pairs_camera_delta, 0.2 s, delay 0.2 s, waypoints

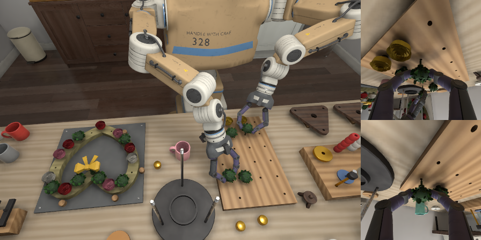R 157 181 606, 33 87 36, 81 -46 35, 31, tips 0 -23 145, 0 25 146. L 264 32 724, -26 90 35, 87 38 -31, 30, tips 0 23 145, 0 -24 146. Base. Camera 655, -1 -62 -79

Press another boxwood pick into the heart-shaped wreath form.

R: position x=-25 y=-57 z=-46 rotation rx=+0.5 ry=+4.0 rz=+5.0 grip=-15 thumb thumb_x=+0 thumb_y=+30 thumb_z=-14 index index_x=+0 index_y=-44 index_z=-25 | L: position x=-43 y=-32 z=-44 rotation rx=+0.0 ry=-0.7 rz=-0.1 grip=-16 thumb thumb_x=+0 thumb_y=-29 thumb_z=-14 index index_x=+0 index_y=+44 index_z=-24 | base forward=+0 left=+1 turn_left=+0.0
